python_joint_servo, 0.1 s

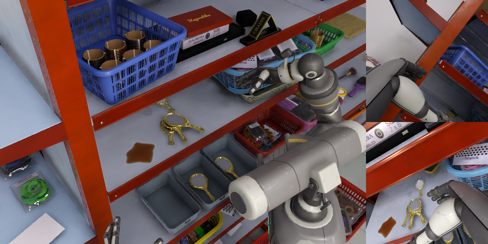R joints 131 130 -50 138 107 -94 106, 239 -419 1323, 75 47 -46, 39 -88 -27, 81, tips 13 -10 103, 18 89 104, 3 90 105, -11 90 102, -24 88 86. L joints 38 25 9 129 -87 65 -119, 455 115 1311, -19 -98 -1, -94 19 -27, 81, tips 13 10 103, 18 -89 104, 3 -89 105, -11 -90 102, -24 -88 86. Torso joints 266. Camera 319 477 1976, 9 -73 -68, -99 -14 2
right.servo_j([2.290, 2.264, -0.875, 2.414, 1.866, -1.637, 1.844])
right.gripper.move(0.081)
right.move_thumb(0.013, -0.010, 0.103)
right.move_index(0.018, 0.089, 0.104)
right.move_middle(0.003, 0.090, 0.105)
right.move_ring(-0.011, 0.090, 0.102)
right.move_little(-0.024, 0.088, 0.086)
left.servo_j([0.667, 0.431, 0.164, 2.256, -1.513, 1.133, -2.077])
left.gripper.move(0.081)
left.move_thumb(0.013, 0.010, 0.103)
left.move_index(0.018, -0.089, 0.104)
left.move_middle(0.003, -0.089, 0.105)
left.move_ring(-0.011, -0.090, 0.102)
left.move_little(-0.024, -0.088, 0.086)
torso.move(0.266)

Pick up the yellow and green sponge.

right.servo_j([2.394, 2.359, -1.117, 2.421, 1.750, -1.566, 1.703])
left.servo_j([0.668, 0.435, 0.164, 2.260, -1.512, 1.130, -2.073])
